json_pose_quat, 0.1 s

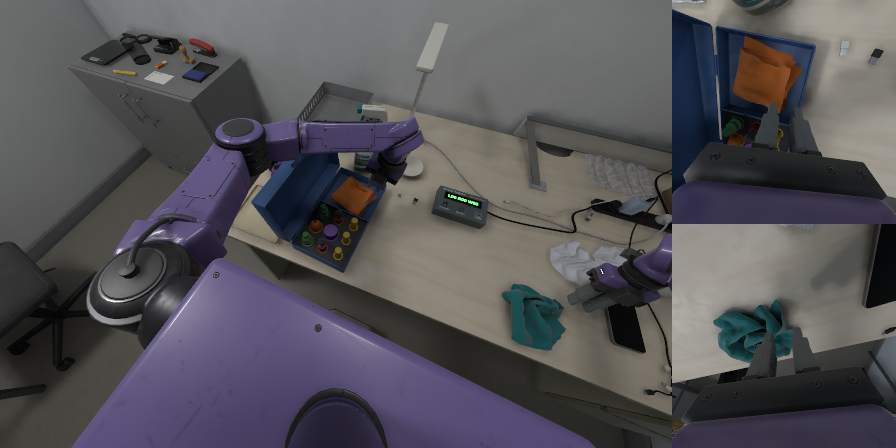R 466 -518 80, -31 4 -95, -9 -100 -1, 25. L 553 98 142, 8 17 -98, -4 -98 -18, 19. Base. Head 25 62. Camera 109 27 697, 43 20 -88, 42 -91 0
{"right": {"position": [0.466, -0.518, 0.080], "rotation": [0.014, -0.986, 0.046, 0.158], "gripper": 0.025}, "left": {"position": [0.553, 0.098, 0.142], "rotation": [0.088, -0.995, 0.022, -0.038], "gripper": 0.019}, "base": [0.000, 0.000, 0.000], "head": [0.435, 1.082]}

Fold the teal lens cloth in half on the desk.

{"right": {"position": [0.479, -0.525, 0.064], "rotation": [0.017, -0.973, 0.061, 0.221]}, "left": {"position": [0.553, 0.099, 0.142]}}
